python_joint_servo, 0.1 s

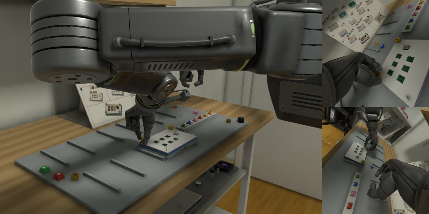R joints 112 57 -119 120 105 -39 -15, 442 -127 139, 0 0 -100, 34 94 0, 11, tips 15 23 90, 14 56 91, 6 36 62, -8 34 55, -18 33 50. L joints 92 53 -115 132 37 -55 73, 431 117 49, 0 0 -100, -90 44 0, 16, tips 9 -24 105, 26 -49 106, 6 -56 105, -8 -34 53, -18 -34 48. Torso joints 670. Base. Camera -41 673 361, 58 -76 -30, -79 -61 3
right.servo_j([1.961, 0.986, -2.083, 2.100, 1.835, -0.675, -0.270])
right.gripper.move(0.011)
right.move_thumb(0.015, 0.023, 0.090)
right.move_index(0.014, 0.056, 0.091)
right.move_middle(0.006, 0.036, 0.062)
right.move_ring(-0.008, 0.034, 0.055)
right.move_little(-0.018, 0.033, 0.050)
left.servo_j([1.598, 0.922, -2.004, 2.300, 0.646, -0.956, 1.270])
left.gripper.move(0.016)
left.move_thumb(0.009, -0.024, 0.105)
left.move_index(0.026, -0.049, 0.106)
left.move_middle(0.006, -0.056, 0.105)
left.move_ring(-0.008, -0.034, 0.053)
left.move_little(-0.018, -0.034, 0.048)
torso.move(0.670)
base.move(0.000, 0.000, 0.000)

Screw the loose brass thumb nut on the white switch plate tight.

right.move_index(0.014, 0.057, 0.091)
left.move_thumb(0.018, -0.024, 0.105)
left.move_index(0.020, -0.054, 0.106)
left.move_middle(0.000, -0.051, 0.105)
left.move_ring(-0.008, -0.034, 0.052)
